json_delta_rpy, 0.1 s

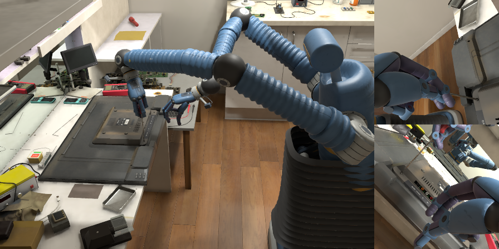R 766 -14 87, 34 4 -94, 93 13 34, 35, tips 15 17 144, 24 66 142, 7 66 142, -8 32 70. L 893 81 171, -15 -7 -99, 43 -90 0, 0, tips 16 -49 143, 23 -36 139, 5 -45 142, -9 -36 58. Camera 532 1428 952, 10 -85 -52, -99 -10 -3

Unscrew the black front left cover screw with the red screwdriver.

{"right": {"position": {"x": 0.3, "y": 0.1, "z": -0.3}}, "left": {"position": {"x": 0.4, "y": -0.1, "z": 3.3}}}
